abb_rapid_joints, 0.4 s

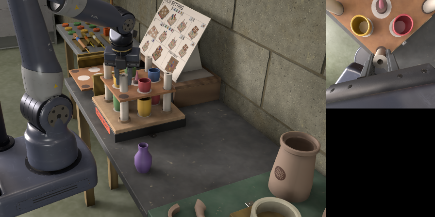R joints -13 2 113 9 57 -46, 351 99 203, 11 16 -98, 82 -58 0, 28. Torso joints 431. Base. Camera -187 -949 760, 48 72 -49, 84 -54 3
MoveAbsJ [-13.1,1.6,113.3,9.1,56.8,-45.9], vmax, fine, tool0;
g_MoveTo 28.0;
Set_torso [431.2];
Set_base [0.0,0.0,0.0];

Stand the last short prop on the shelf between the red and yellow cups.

MoveAbsJ [-12.8,2.7,114.7,9.4,54.3,-46.8], vmax, fine, tool0;
g_MoveTo 23.9;
Set_base [0.0,0.1,0.0];
